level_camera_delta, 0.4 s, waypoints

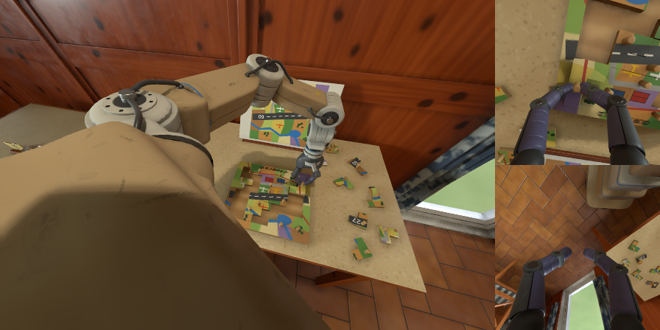R 433 296 -217, 0 100 0, -51 0 86, 18, tips 0 -17 146, 0 17 147. L 217 565 363, 0 99 -14, -100 0 -1, 6, tips 0 11 146, 0 -12 146. Base. Head 59 51. Camera 614, 0 78 62, 100 0 0

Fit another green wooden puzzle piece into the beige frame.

R499500500500500500501t500500500i500500500 L499503501500500499494t500489495i500516493 B500500500
